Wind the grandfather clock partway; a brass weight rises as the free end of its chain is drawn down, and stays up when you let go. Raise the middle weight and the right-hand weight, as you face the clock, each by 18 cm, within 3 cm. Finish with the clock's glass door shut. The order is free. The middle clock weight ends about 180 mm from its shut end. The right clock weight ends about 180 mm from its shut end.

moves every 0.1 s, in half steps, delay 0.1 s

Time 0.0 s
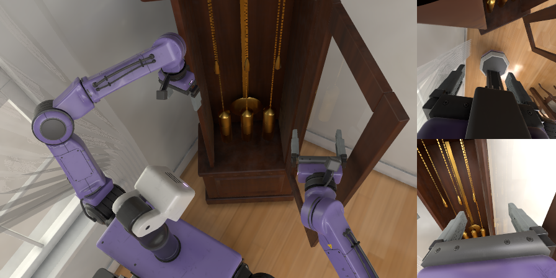C559 R546690365511509599599495490094e570721241 L456710412500600500585500448094e385663368

hold
R491504508499498501500 L504506496500500503500e504502507
R478508518493496504500 L509516489498500507500e509506516
R461516537487492507500 L516534482497504514500e516512529
R445524555478488509492 L521554475499506520500e523516539
R430534574471486513500 L518576472506512527500e525522547
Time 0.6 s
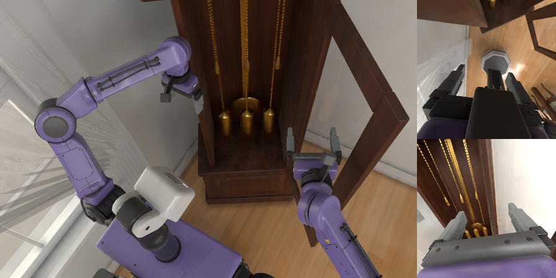C559 R541692370507515599600497493086e572716247 L458715409494600499584505446094e387665372

R418540591464484514494 L509592475510516531500e527522546
R413544601461484514500 L492600480515520533500e526518536
R415546608461486512494 L475602488519522535500e522512523
R419546612464490509500 L458598496519522535500e517508515
R422546615467494506493 L445594503522522535500e511508512
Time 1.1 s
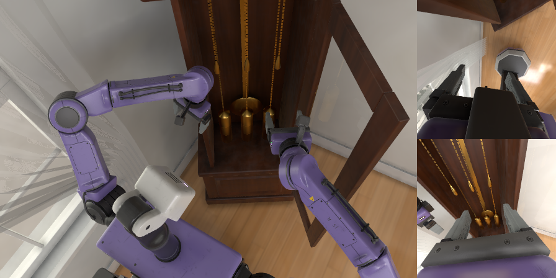C559 R525701390495540592600506503074e571698271 L456734406471595512573529438094e392668378

R426544617472500505500 L432590512522522535500e504508513
R428544620476504501494 L422588519522522535500e498510516
R431542620482510498500 L413584524522522535500e492512515
R435542621485516495500 L406580528522522535500e488516519
R443540620490524493500 L399576532523522533500
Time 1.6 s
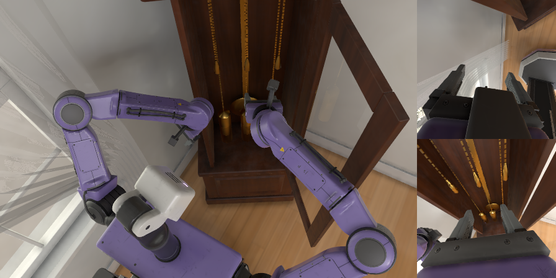C559 R511710414497555583600507499061e560688300 L441752409453582531553555435094e392670381

R450536619496532490500 L394572534522522532500
R467530611500532489500 L397564534520520530500e482520519
R487524600502528490500 L404556532519518526500e484520518
R507518589502520493500 L417546529516516523500e485520519
R517516585 L428540526515512519500e488518517
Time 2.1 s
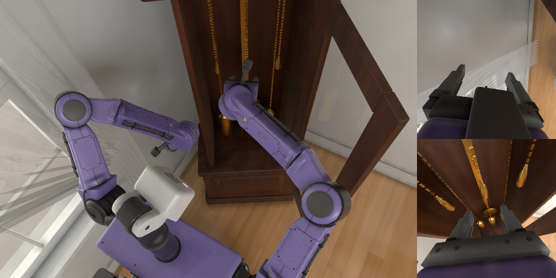C559 R505716435516557581598501480061e540686320 L421765416443566549531573438094e388674385

R515516580 L440534524511510514500e491516514
R510516575 L450528523507506510500e494512511
R505512564 L463522519504504507500e496508507
R501510554 L473516515
R496508539
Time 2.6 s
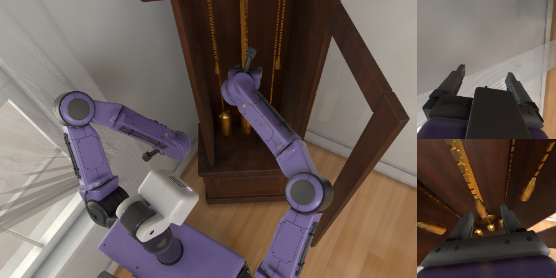C559 R509718447518556581597501477061e534692329 L413768418440557556521579442094e387676387

hold
hold
R490504515500500497460
R488504514500500497460
R488504514499500499460
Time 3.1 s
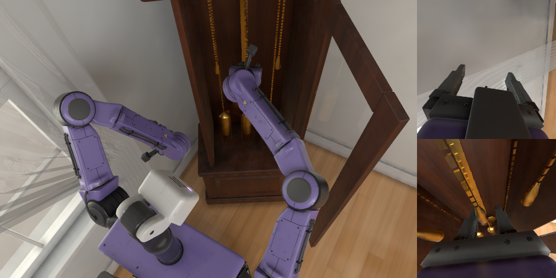C559 R508718449517556581598501479023e532693330 L413768418440557556521579442094e387676387

hold
R502504511
R504504510
R504504510499504499500
hold
L488510508
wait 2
R502516511
R502532511
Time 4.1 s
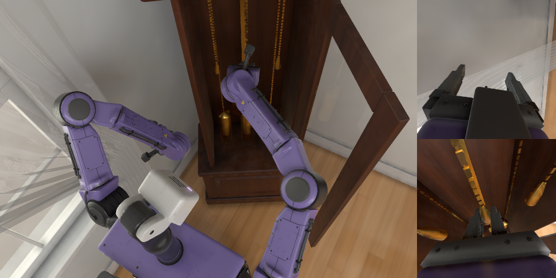C559 R508718449517555581598501479021e532693330 L413768418440557556521579442094e387676387

R504554510
R504580510
R504604510 L491508511
R504616510
R504622510
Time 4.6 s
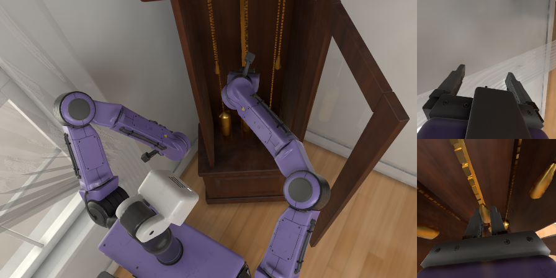C559 R508728449517553583598502479021e535696331 L413768418440557556521579442094e388676387

R502624511
R502626511 L490510510
R502624511
R502626511
R502622511
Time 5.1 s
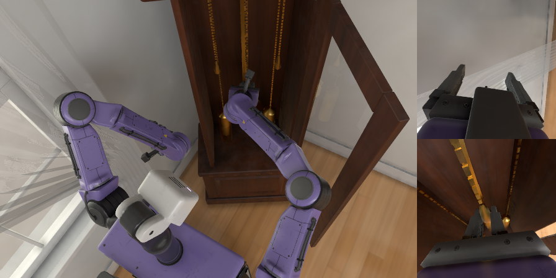C559 R508747449518554583598502478021e536703333 L413769418440557556521579442094e388676387

R502616511 L491508511
R504604510
R504588510
R504572510
R504554510
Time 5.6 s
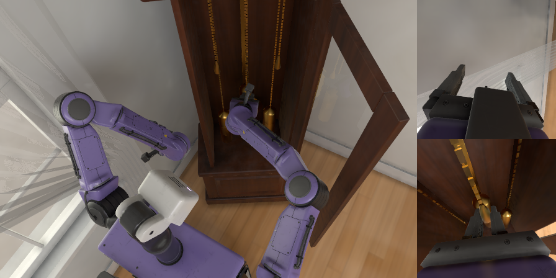C559 R508763449518554582598501478021e537710336 L413769418440557556521579442094e388676387

R502540511
hold
hold
hold
R502516511494502497523
R503508509
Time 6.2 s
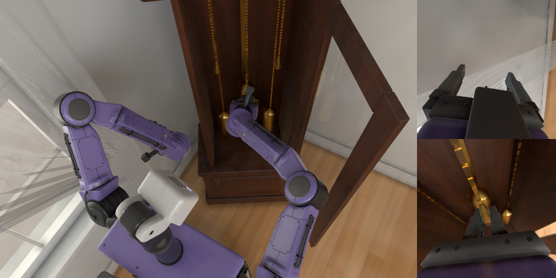C559 R508764449518554582598501478021e537711336 L413769418440557556521579442094e388676387

R493492496
R484480474
R484468454499504499500
R490452443499508499506
R505426441499512499500
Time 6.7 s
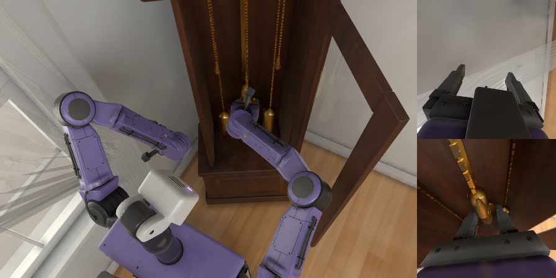C559 R508762444519555581597501477050e540705332 L413768418440557556521579442094e387676387

R519404447499514499506
R534390463499514499500
R544382480499514499504
R554382499499514499500
R560384515499514499500
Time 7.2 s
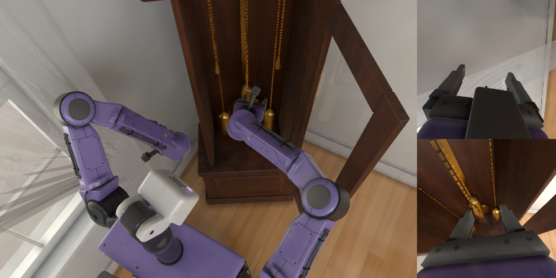C559 R516741433527555579595501468060e545693322 L413768418440557556521579442094e388676387

R561396533499514499500
R558410547499512499500
R549430561499510499500
R540450566500508500500
R531470567
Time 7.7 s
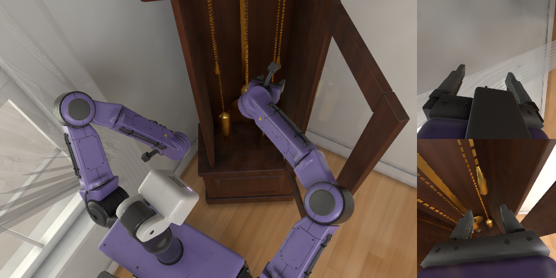C559 R529722439533555577592501460060e542690322 L413768418440557556521579442094e387676387

R521484563
R511494556
R504498545
R498502532
hold
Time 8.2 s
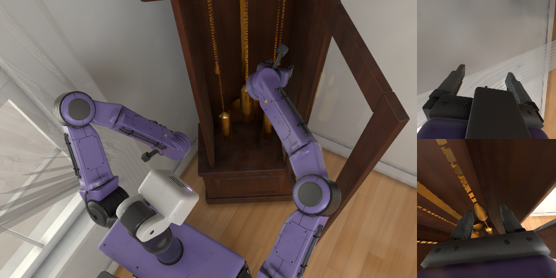C559 R535718448534555576591501458060e538694328 L413768418440557556521579442094e387676387

hold
R488504514499500499460
R487504512499500499460
R487504512499500499460
R494504511499502499466
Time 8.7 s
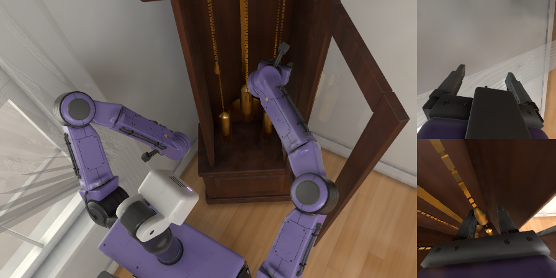C559 R534718449533555577592501460024e537694329 L413769418440557556521579442094e387676387

R488504511499500499500
R491504511
L493508510
hold
L490508510
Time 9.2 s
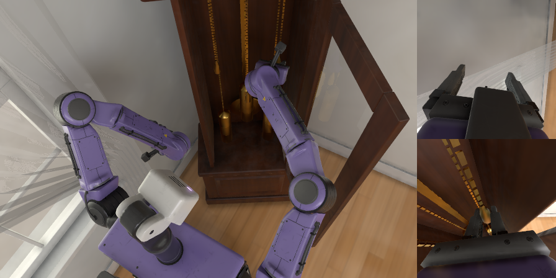C559 R533718449533555577592501460021e537694329 L413768418440557556521579442094e388676387

Le507494496
Le525478482
R488504511
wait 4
L494510505
L509518495
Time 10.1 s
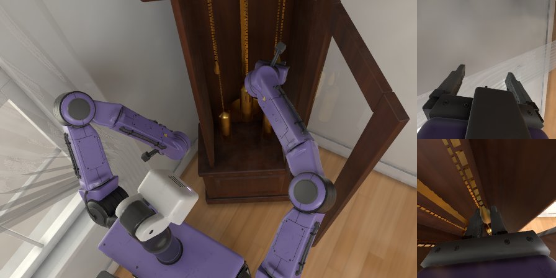C559 R533718449533555577591501460021e537694328 L413768418440557556521579442094e388676387

L523534481
L531558468e583516524
L528578457e594532532
L514592454e591544538
L503594459e582550535
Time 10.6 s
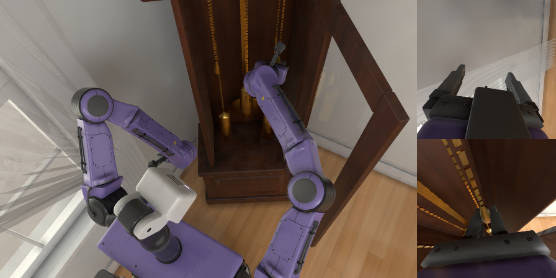C559 R533718450535555576591500458021e537694328 L418780412440557556521579442094e403680392

L497578467e563546529
L495558477e543538520
R488502511 L495536489
hold
hold
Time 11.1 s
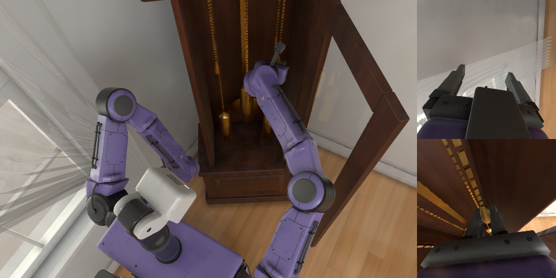C559 R533718450535555576591500458021e537694328 L418791407440557556521579442094e413687396

hold
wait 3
L496502507
L497504508
hold
L497504506
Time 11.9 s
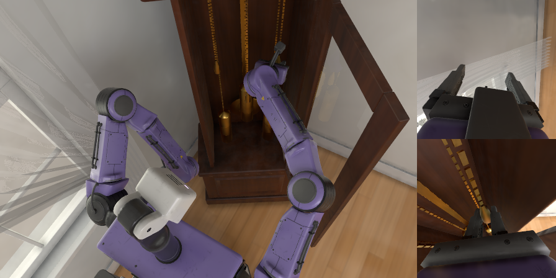C559 R533718450535555576591500458021e537694328 L417791407440557556521579442094e412687396

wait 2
R490516510
R493530510
R494552508
R494578508 L498502504
R496604507
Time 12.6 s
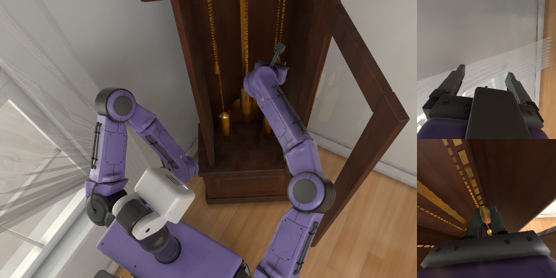C559 R533720450535553577591500459021e539695328 L417791407440558556521579442094e412687396

R497618508
R498622507
R498624507
R498624507
R498624507
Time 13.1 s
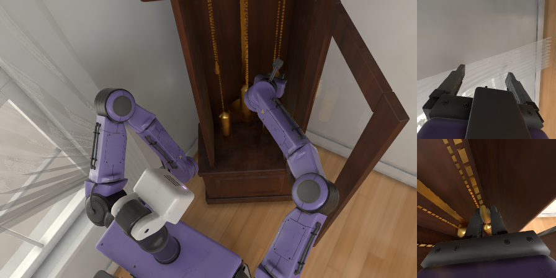C559 R533737449535553578591500459021e542701329 L417791407440558556521579442094e412687396

R498624507
R500622506
R500616506
R500604506
R500588506
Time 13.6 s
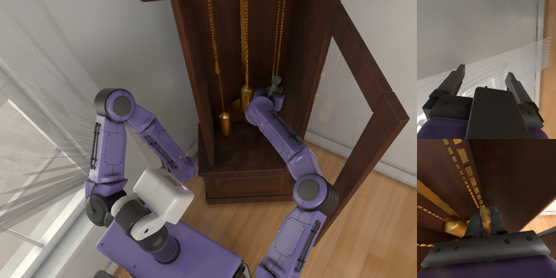C559 R533756449535553577591500459021e543709331 L417791407440558556521579442094e412687396

R500572506
R500554506
hold
hold
R500526506
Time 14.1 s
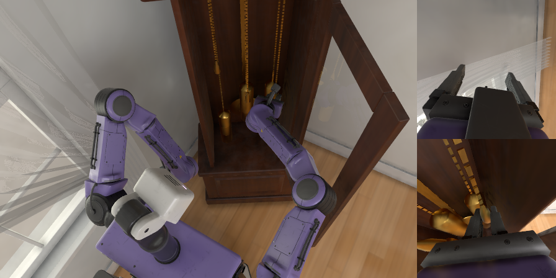C559 R533764449535553577591500459021e543712332 L417791407440558556521579442094e412687396

hold
hold
R500518506496498501523
R497510503
R489494491
R473484468
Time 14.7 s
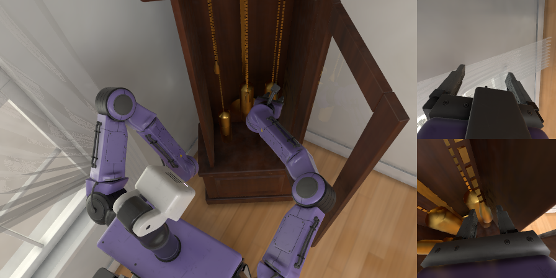C559 R533766450534555576592500460044e543712332 L417792408440558556521578441094e412687396

R445478453
R424474448
R403462446497494500500
R391448440494488500500
R396430428492482497500
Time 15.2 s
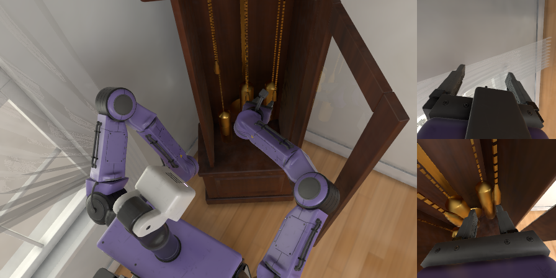C559 R518760440532555577593500462044e543703330 L417791408440558556521578442094e412687396

R408422414492478497500
R428416403492478497500
R447414394492478497496
R468414384492478500500
R484414381492478500495
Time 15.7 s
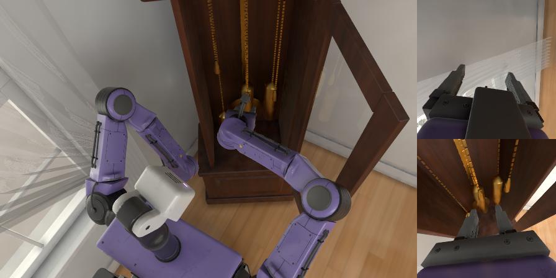C559 R504743421521559578597496476040e547690318 L417791408440558556521578442094e412687396

R501418376494480500500
R512422373494482500495
R522426372494484500500
R529428374494484500495
R539432375497484500500
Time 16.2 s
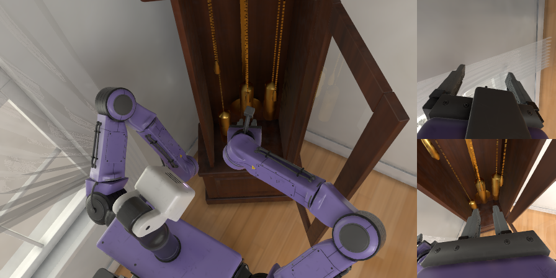C559 R506728396512562578599495489025e559685294 L417791408440558556521578442094e412687396

R546434374497484500496
R553438376497484500500
R557440377496484501495
R565444379497486503500
R569448380497486503495
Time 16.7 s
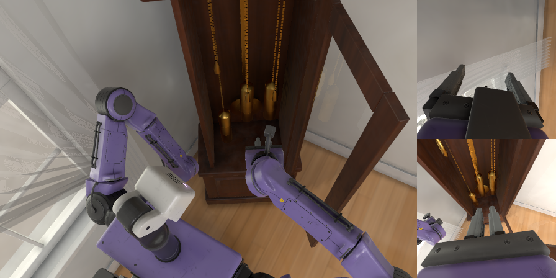C559 R517715371503563578600496499016e569694265 L417791408440558556521578442094e412687396

R576450382499484501500
R578452385499484501497
R584456388499484501500
R590460391499484501494
R597464395500482503500
